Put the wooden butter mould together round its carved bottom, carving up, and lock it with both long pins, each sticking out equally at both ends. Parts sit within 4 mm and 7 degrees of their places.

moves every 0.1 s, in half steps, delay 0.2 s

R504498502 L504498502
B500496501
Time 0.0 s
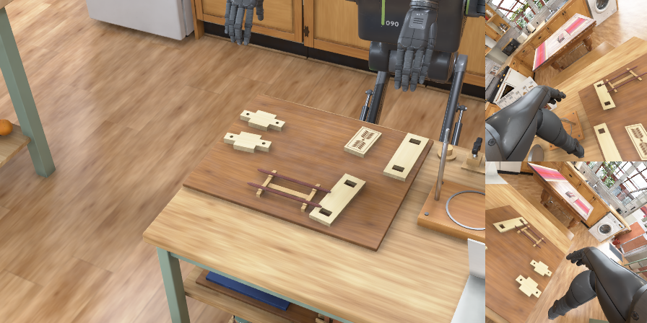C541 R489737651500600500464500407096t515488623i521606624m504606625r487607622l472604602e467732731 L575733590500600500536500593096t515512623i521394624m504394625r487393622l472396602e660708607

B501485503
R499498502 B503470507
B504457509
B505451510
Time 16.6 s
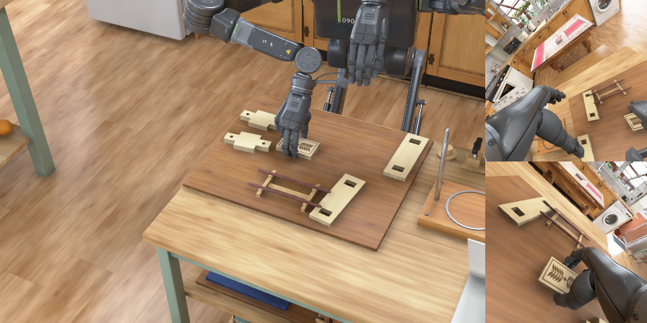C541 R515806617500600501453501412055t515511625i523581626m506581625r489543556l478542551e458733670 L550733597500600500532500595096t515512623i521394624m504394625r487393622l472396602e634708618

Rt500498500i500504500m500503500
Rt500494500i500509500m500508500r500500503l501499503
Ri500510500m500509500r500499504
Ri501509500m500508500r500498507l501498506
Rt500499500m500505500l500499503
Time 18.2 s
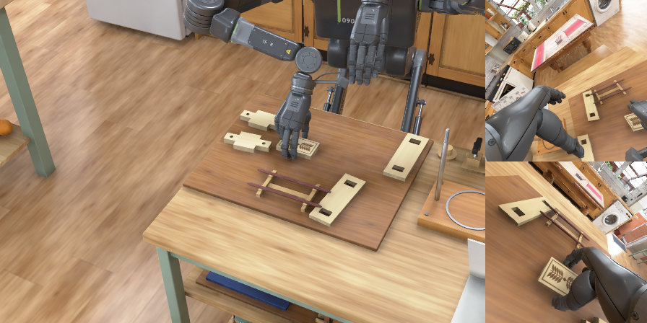C541 R515806617500600501453501412071t515504625i524589626m506591626r490540566l479539559e458733670 L550733597500600500532500595096t515512623i520394624m504406625r488399622l472397603e634708618

Rm500499500l501500500 Lr502514461l505527456
Lm500503492r501501487l501504474
Rm500498500 Lm500500494r500500498l500500491
L501498503t500498501i500508502r500500497l500499494
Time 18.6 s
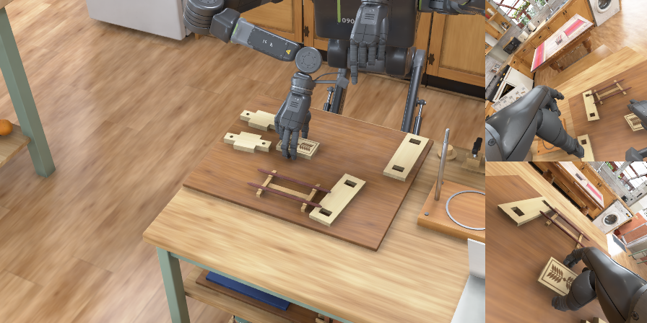C541 R515806617500600501453501412071t515504625i524589626m507591625r490540566l478539560e458733670 L550733597500600500532500595072t515512623i515395624m506456580r490460571l479462572e634708618

R502486501 L494504508498506499500t500493502i500510502
R501468503 L488512517495512498500t500488501i500509501
R490444502500496500500 L476524529489522495500t500489501i500505500
R476430505500490500500e474460539 L468534538486528496500t500497500i500503500
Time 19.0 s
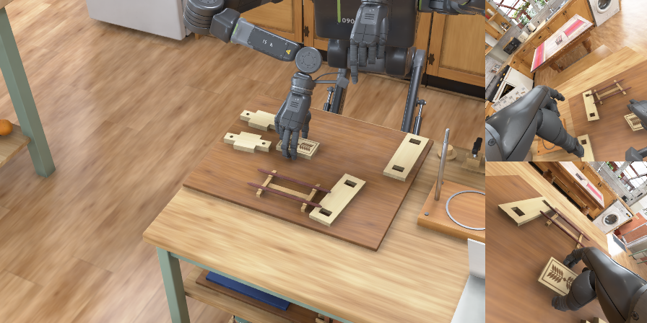C541 R515806617500600501453501412071t515504625i524589626m507590625r490540566l479539560e458732670 L550733597500600500532500595069t515511623i515399625m506456574r490460567l479461561e634708618

R453426508500482500500e453458567 L458540545485534495500i500502500
R434430510500474500500 L458542545484536493500t500502499
R423436512500470500500 L458542545484536493500t500498499
R418434512498470499500 L458542545483536495500t500497500
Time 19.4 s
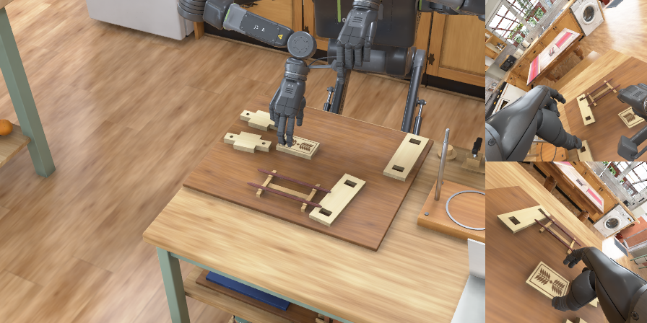C541 R511793617500600501459501409070t515504625i524589626m507589625r490540566l479539560e453725677 L544739604502600491549507587055t515502625i515407625m506456574r490460566l479461559e631710616

R420436513498470499500 L460542546483536495500t500501500i500502500e475512493
R423436512500470500500 L463542545483536495500t500495501i500507501m500500499r500499499l500500499e471510496
R425436511499470502500 L463542545485536494500t500498500i500502500m500501500r500499500l500500501e470508498
R427438512499470502500 L463544545485536494500t500493500i500505500m500500499r500500499l500500499
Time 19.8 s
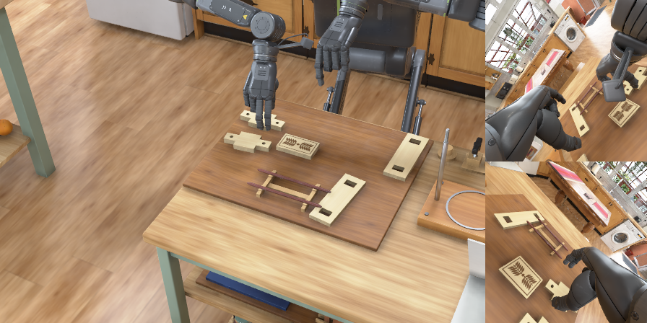C541 R495781619500600500478500402070t515504625i524589626m507589625r490540566l479539560e442724698 L535748612503598478570513571053t515500625i515408625m506456574r490460566l479461559e626713615

R439448510499474502500 L461542544483536495500t500501499i500495499m500500501r500500501l500500501
R456462507500482500500 L464542543483536495500
R479480504500490500500 L464542543483536495500i500495500
R495490502 L464542543485536495500
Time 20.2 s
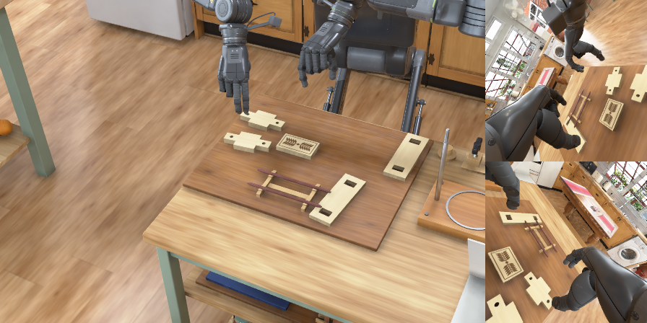C541 R480769622500600500498500400070t515504625i524589626m507589625r490540566l479539560e437725712 L527757620501594467585517550046t515496625i515412626m506456574r490460565l478461559e620715614

L463542545485536495500
L463542545485536494500
L464542543484536493500
R502498501 L464542543483536495500e459514504
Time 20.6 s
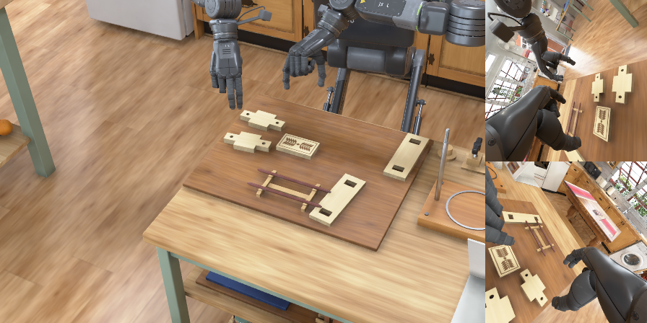C541 R477767622500600500502500400070t515504625i524589626m507589625r490540566l479539560e437725714 L519765628495590456595517525052t515499624i515407626m506456575r490460566l478461560e612719613

L464542543483536495500e462512503
L465542544485536495500e460512506
L464542543485536495500e457518507
L464540543483536495500
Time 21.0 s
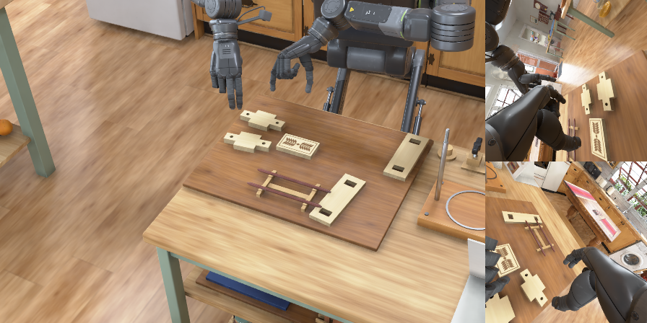C541 R477767622500600500502500400070t515504625i524589626m507589625r490540566l479539560e437726714 L511774637487585448599514498052t515499624i515407626m506456575r490460566l478461560e604721614

L464542543484538493500
L464542541484536493500
L467544540485536495500
L468548538485534495500e465550504
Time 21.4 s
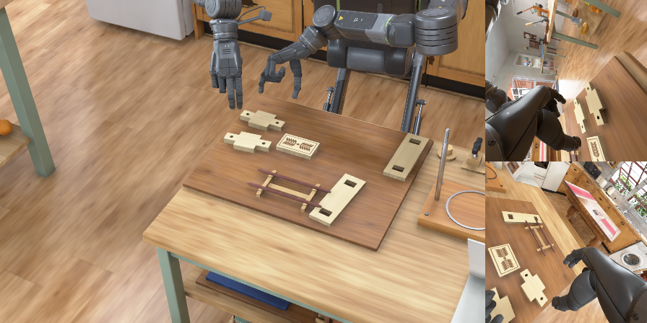C541 R477767622500600500502500400070t515504625i524589626m507589625r490540566l479539560e437725714 L503783645477579443596507472052t515499624i515407626m506456575r490460566l478461560e595725616

L479548528490524498500e479572497
L492544514496510498500e492580494
L501526503e499552497
L502510501
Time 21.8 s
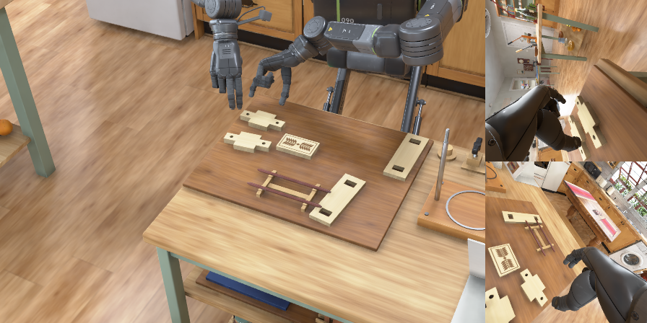C541 R477767622500600500502500400070t515504625i524589626m507589625r490540566l479539560e437726714 L496792652468574442587500451052t515499624i515407626m506456575r490460566l478461560e588733617

hold
hold
hold
hold
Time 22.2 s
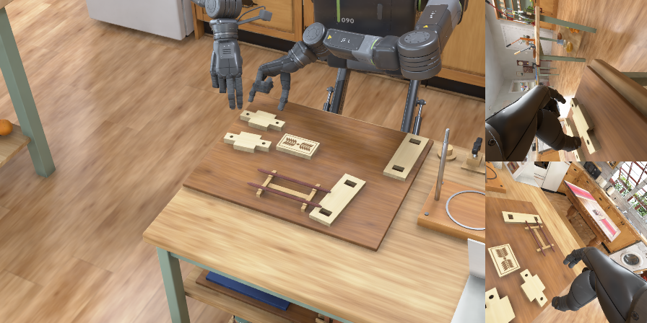C541 R477766622500600500502500400070t515504625i524589626m507589625r490540566l479539560e437725714 L495796652467574442587500451052t515499624i515407626m506456575r490460566l478461560e588740616

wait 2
R504498500 L504496502
R506498501
L504496500
hold
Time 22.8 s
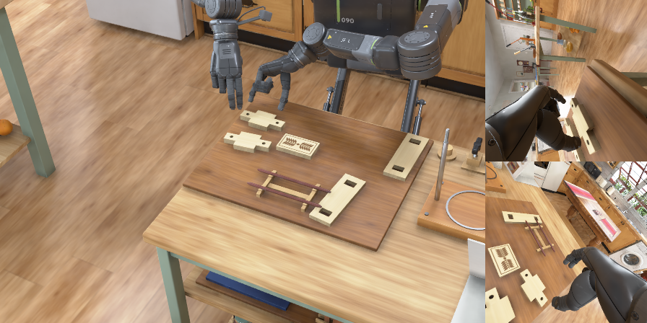C541 R477767622500600500502500400070t515504625i524589626m507589625r490540566l479539560e437725714 L495796652467574442587500451052t515499624i515407626m506456575r490460566l478461560e588740616

hold
hold
L502510501e501518498
L502522501t500496500i500502500e503536499
L503534499i500504500e507558499
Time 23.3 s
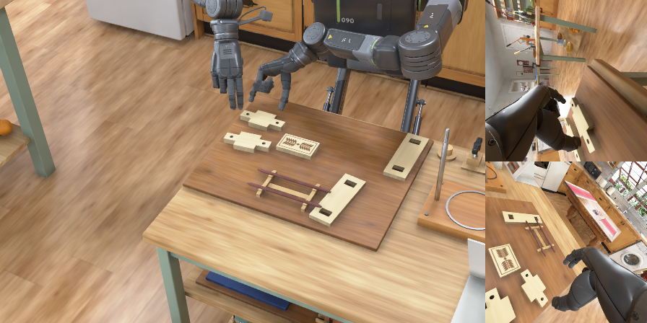C541 R477767622500600500502500400070t515504625i524589626m507589625r490540566l479539560e437725714 L496796652467574442587500451052t515499624i515407626m506456575r490460566l478461560e589740616

R502496501 L503538499499502502500t500496500i500504500e509566500
L502536501t500495500i500504500m500500499r500500499l501500499e508556501
L502526501t500489500i500509500m500500497r500500497l501500498
L502512501t500500501i500501500m500500499r500501500l501500500
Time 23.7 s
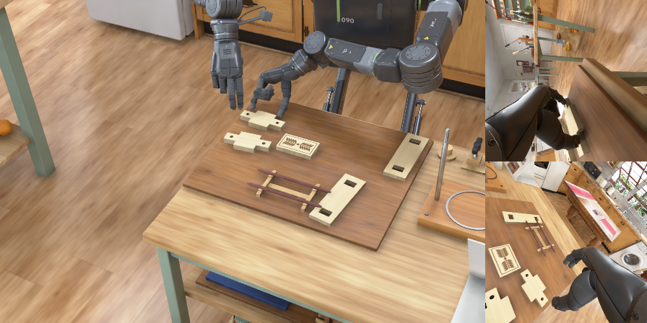C541 R477767622500600500502500400070t515504625i524589626m507589625r490540566l479539560e437725714 L496803652467574442587500450046t515495624i515411626m506456575r490460566l478461560e590750616

Lt500503500i500498500m500500501r500500501l500500501
Lt500506500l500500501
Lt500499500i500503500
Lt500496500
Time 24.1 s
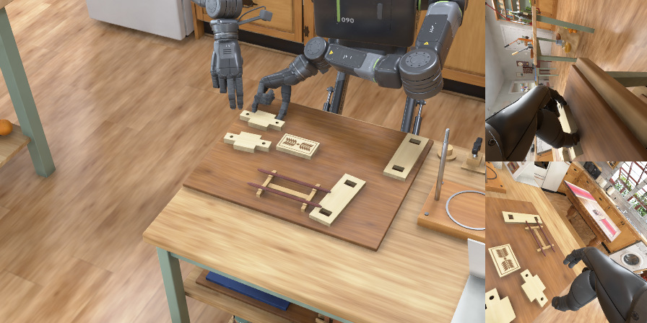C541 R477767622500600500502500400070t515504625i524589626m507589625r490540566l479539560e437725714 L496806652466574442587500450042t515492625i515414626m506456573r490460566l479461559e590754616

Li500504500
Lt500497500i500504500
Lt500501500i500501500
Lt501489499i501512499m500500499r500500498l500500499
Lt502476496i502523496m500500497r500500497l500500497
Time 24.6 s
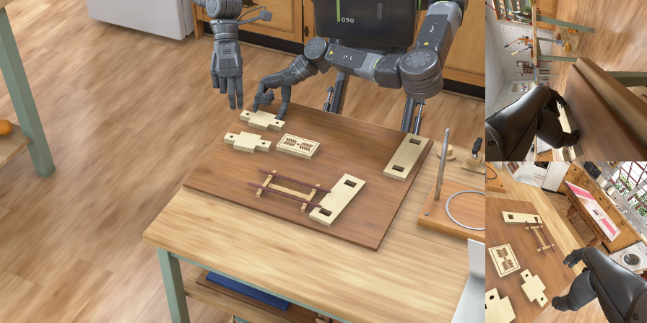C541 R477767622500600500502500400070t515504625i524589626m507589625r490540566l479539560e437725714 L496806652466574442587500450038t515490625i515418626m506456574r490460566l479461560e590754616

Lt502470494i503529494
Lt501477496i502522496m500500497r500500497l501500497
Lt500481498i501519497m500500497r500500497
Lt500487499i500514499m500500497l501499498
Lt500490499i500510499m500500497r500500497l500500498
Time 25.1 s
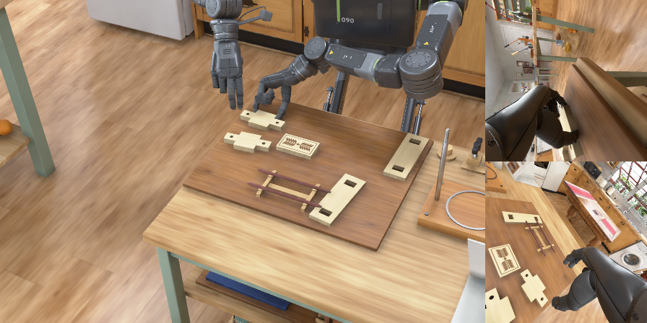C541 R477767622500600500502500400070t515504625i524589626m507589625r490540566l479539560e437725714 L496806652466574442587500450034t515487624i516420625m506456571r490460562l479461556e590754616

Lt501492499i501508499m500500497l500500498
Lt501494500i501506500m500500497r500499497l500500498
L502492501t500496500i500504500m500500499r499499499l500499499
L502480501t500497500m500500501r499499501l500499501
L502466501t500494500i501506500m500500502l500500502
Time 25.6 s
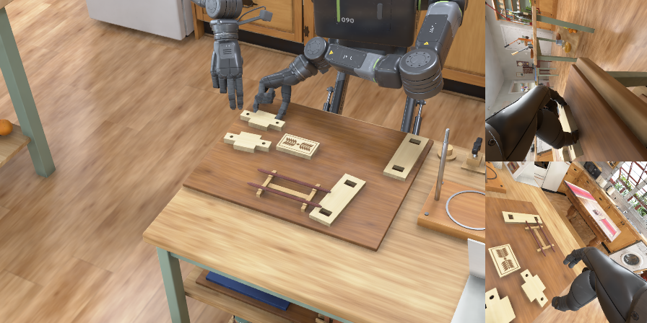C541 R477767622500600500502500400070t515504625i524589626m507589625r490540566l479539560e437725714 L496806652466574442587500450036t515488624i515419625m506456566r491460559l479460553e590754616

L504452502t500492499i501509499m500500501l500500501
L504448502t500490499i501510499m500499499r500499499l500500499
L502452501m500499497r500499498l500499498
L502468501t500491499i500508499r500499498
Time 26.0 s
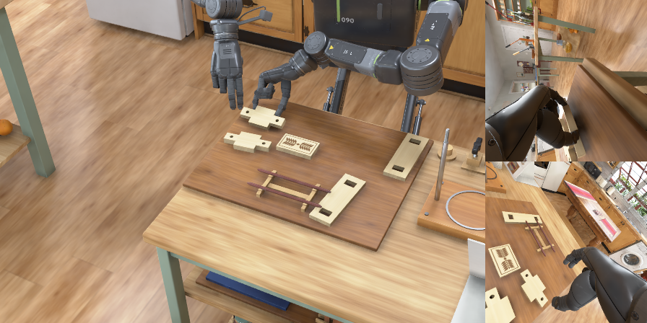C541 R477767622500600500502500400070t515504625i524589626m507589625r490540566l479539560e437725714 L496801652466574442587500450036t515489624i515419626m506456567r490459560l478460555e591750616

Lt500492500i500507500
Lt500493500i501506500
Lt500494500i501506500m500501501r500500501l501500501
Lm500501502l501501501
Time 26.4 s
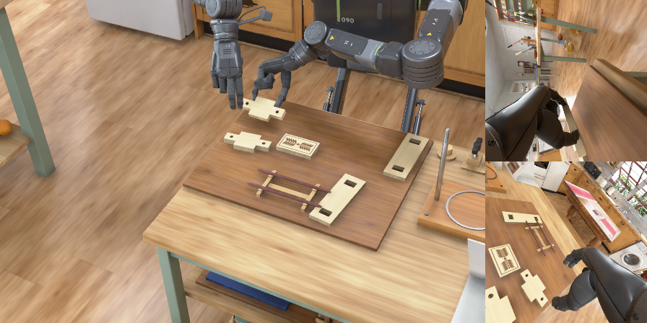C541 R477767622500600500502500400070t515504625i524589626m507589625r490540566l479539560e437725714 L496794652466574442587500450036t515489624i515420625m506455565r490458558l478459553e591746616

Lt500493499i500508499
Lt500492499i500509499m500499500r500500499
Lt500491499m500499499l500499499
Lt500492500i501507500
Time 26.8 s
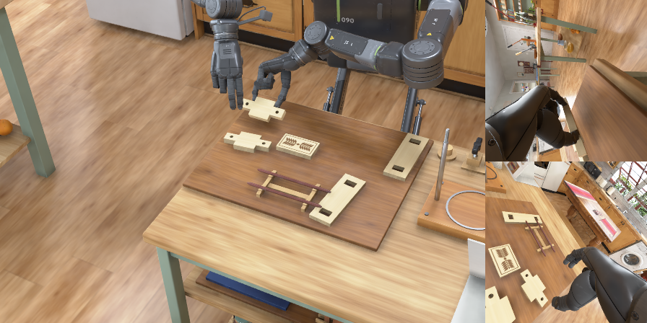C541 R477767622500600500502500400070t515504625i524589626m507589625r490540566l479539560e437725714 L496794652466574442587500450036t515489624i515419626m506456566r490458559l479460554e591746616

L502496501500498500500t500494500i501505500
L506492496504494502500m500501501r500500501l501501501
L511486490508490501500i500506499
L518480479515482505500t500492499i500508499
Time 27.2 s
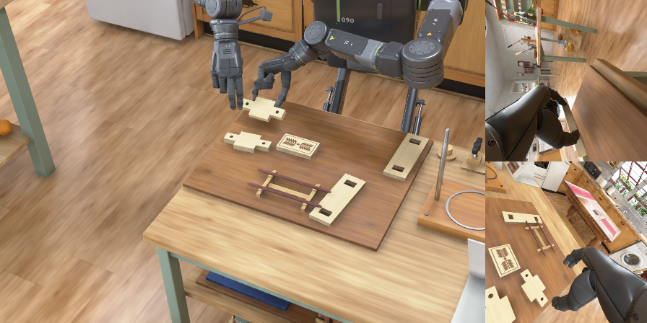C541 R477767622500600500502500400070t515504625i524589626m507589625r490540566l479539560e437725714 L496794652466574442587500450036t515489624i515419626m506455565r490458558l478459553e590746616

L523474473521476507500t500491499m500500499r500500499
L525470467525470509500l500499499e533504488
L527470468525470507500t500493500
L527470468525470507500t500494500i501506500
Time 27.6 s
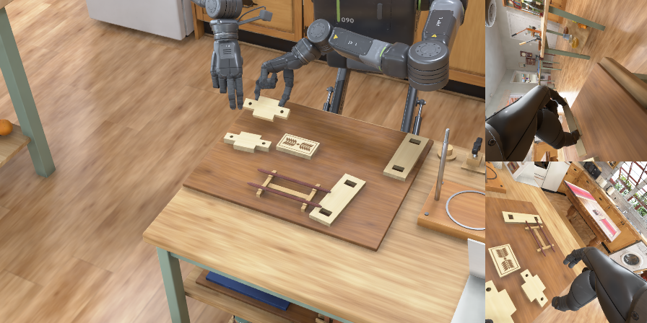C541 R477767622500600500502500400070t515504625i524589626m507589625r490540566l479539560e437725714 L499791648471579446592507461036t515489624i515419625m506456566r490458559l479460554e595747614

L528472466525470507500m500500501r500500501l500500501
L528476466525470509500t500494500i500505500l500501501
L528480466523470508500t500493500i500507500
L527486468525468507500t500492499i500508499
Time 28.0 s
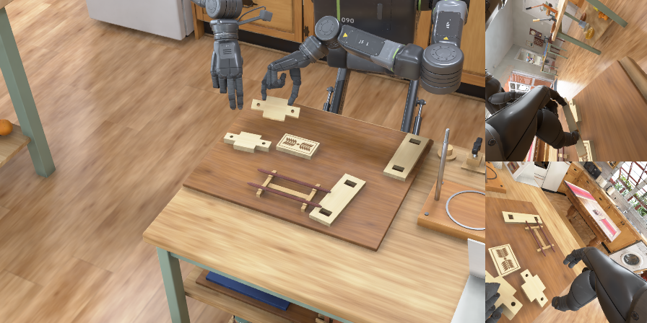C541 R477767622500600500502500400070t515504625i524589626m507589625r490540566l479539560e437725714 L503786643477586454597516480036t515489624i515419625m506456565r490458558l478459553e602748612

L526488466525470507500t500491499i501509499m500500499r500500499l500499499
L526492466525470509500r500499498
L528496466523470508500t500492500i500508500m500499499
L530496467524470506500t500493500i500507500
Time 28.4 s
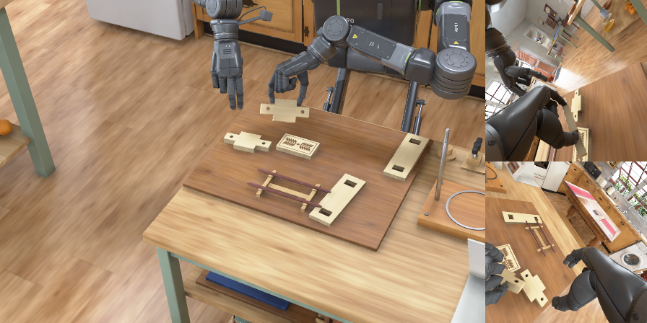C541 R477767622500600500502500400070t515504625i524589626m507589625r490540566l479539560e437725714 L508783636481592465597522504036t515489624i515419626m506456566r490458559l478460554e609751611

L530498467525470507500i500506500r500501501e531512498
L528496466525470509500m500500501l501501501
L528498466525470509500
L528498466525470507500i501507499
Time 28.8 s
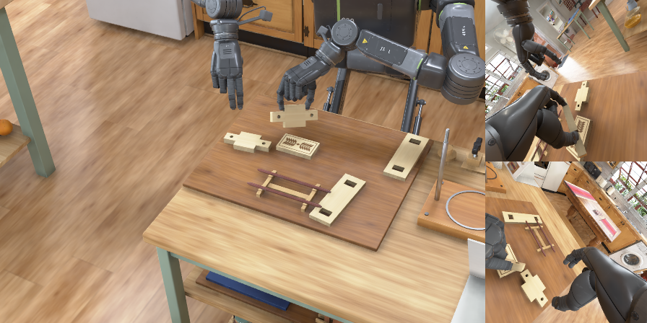C541 R477767622500600500502500400070t515504625i524589626m507589625r490540566l479539560e437725714 L514783630482596477593524528037t515489624i515419626m506455565r490457557l478459553e615755610

L529498465525468507500
L530500467525470507500t500492499
L530500467524470506500l500499499
L530502467523470508500
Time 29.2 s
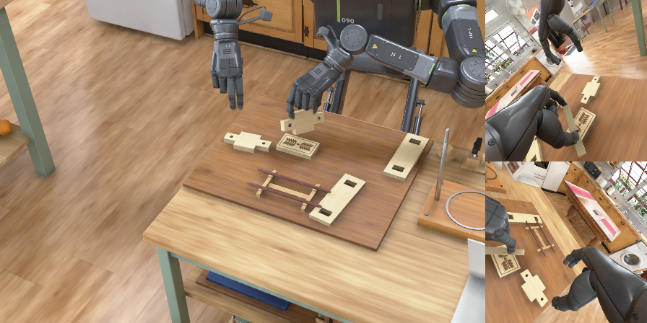C541 R477767622500600500502500400070t515504625i524589626m507589625r490540566l479539560e437726714 L519783622480598492582521554036t515489624i515420625m506455566r490458559l479460553e622758611

L530502467525470509500
L531504465525470507500t500494500i500506500l500500501
L530504467525470507500t501494500
L530504467523470508500m500501501r500500501e528508506
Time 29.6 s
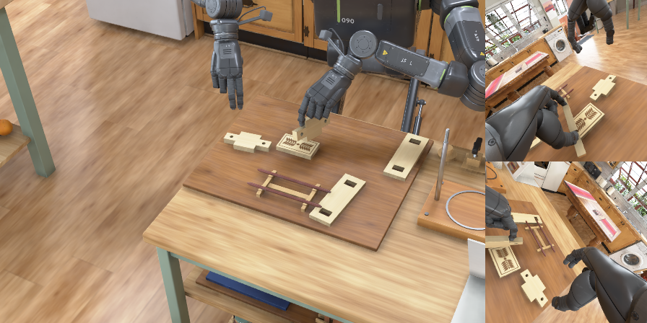C541 R477767622500600500502500400070t515504625i524589626m507589625r490540566l479539560e437726714 L525784616475597504568514572036t515488624i515419625m506455566r490458559l478459553e628762612

L526508470523472508500e527508508
L520520478515480505500t500493500i500508499
L510532491508492501500t500492500m500500499r500500499
L504526500i501508499l501500499
